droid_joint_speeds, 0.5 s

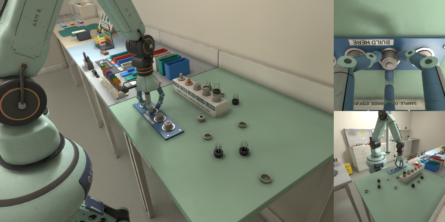R joints -31 23 126 -9 25 -37, 315 206 29, 0 0 -100, 22 97 0, 32, tips 0 -24 146, 21 12 146, -21 12 146. Torso joints 277. Base. Camera 259 -559 497, 13 83 -54, 97 -22 -11

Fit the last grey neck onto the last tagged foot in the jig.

[0.00, -0.09, 0.00, 0.03, 0.09, 0.21, 0.74, 0.000, -0.002, 0.002, 0.002, 0.002, 0.000, -0.002, 0.000, 0.002, 0.000, 0.000, 0.000, 0.000]
